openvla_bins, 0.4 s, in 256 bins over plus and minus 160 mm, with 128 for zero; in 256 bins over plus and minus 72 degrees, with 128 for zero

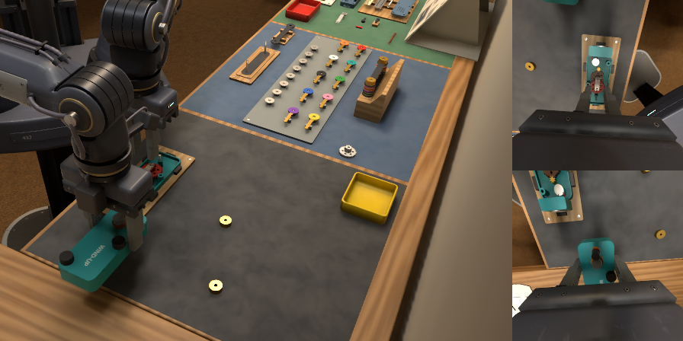R -199 87 754, -7 76 65, 91 32 -28, 57. L -186 -37 888, -7 76 65, -90 -32 28, 23. Base. Camera 643, 7 -76 -65

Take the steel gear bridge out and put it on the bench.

128 128 128 128 128 128 122 127 135 135 128 128 128 53 128 128 128
